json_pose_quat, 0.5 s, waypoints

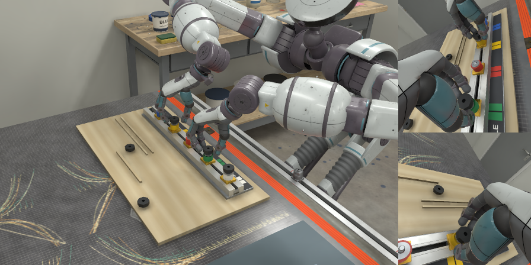R 690 -92 94, 2 -3 -100, 79 -62 4, 38, tips 21 28 153, 34 86 155, 9 87 154. L 691 127 94, 1 -2 -100, -48 88 -2, 35, tips 21 -31 153, 34 -87 155, 9 -86 154. Base. Camera 1296 1041 806, -45 -73 -52, -85 52 1
{"right": {"position": [0.690, -0.092, 0.094], "rotation": [0.020, 0.899, 0.437, 0.001], "gripper": 0.038, "thumb": [0.021, 0.028, 0.153], "index": [0.034, 0.086, 0.155], "middle": [0.009, 0.087, 0.154]}, "left": {"position": [0.691, 0.127, 0.094], "rotation": [0.002, -0.248, 0.969, -0.012], "gripper": 0.035, "thumb": [0.021, -0.031, 0.153], "index": [0.034, -0.087, 0.155], "middle": [0.009, -0.086, 0.154]}, "base": [0.000, 0.000, 0.000]}

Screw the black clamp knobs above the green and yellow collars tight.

{"right": {"position": [0.690, -0.095, 0.094], "rotation": [0.010, 0.613, 0.790, 0.013], "gripper": 0.037, "thumb": [0.021, 0.029, 0.153], "index": [0.034, 0.087, 0.155]}, "left": {"position": [0.690, 0.126, 0.093], "rotation": [0.012, -0.565, 0.825, -0.012], "gripper": 0.036, "thumb": [0.021, -0.030, 0.153], "index": [0.033, -0.087, 0.155], "middle": [0.009, -0.087, 0.154]}}
